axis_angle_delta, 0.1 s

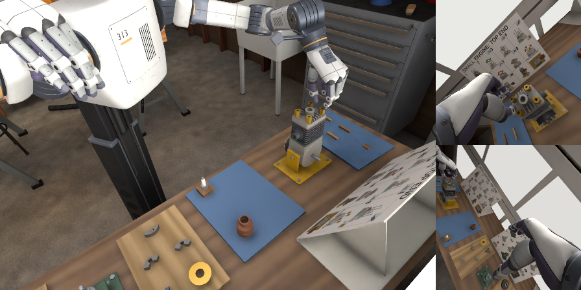R 292 -344 495, 0 0 -100, 100 0 0, 96, tips 15 -12 123, 21 106 124, 4 106 125, -13 107 122, -28 104 102. L 609 92 228, 0 0 -100, -80 60 1, 9, tips 15 -30 124, 15 -64 125, 6 -43 73, -10 -40 65, -21 -39 58. Base. Camera 659 -577 668, -37 65 -67, 91 41 -10

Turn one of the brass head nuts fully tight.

right position: 0.0 0.0 0.0
left position: -0.9 0.5 0.0; rotation: 0.00 0.00 1.00 14.0; gripper: 0.9; thumb: 0.0 0.0 0.1; index: 0.0 0.0 0.0; middle: 0.0 0.0 0.1; ring: 0.0 0.0 0.0; little: 0.0 0.0 0.2
base: 0.0 0.0 0.0
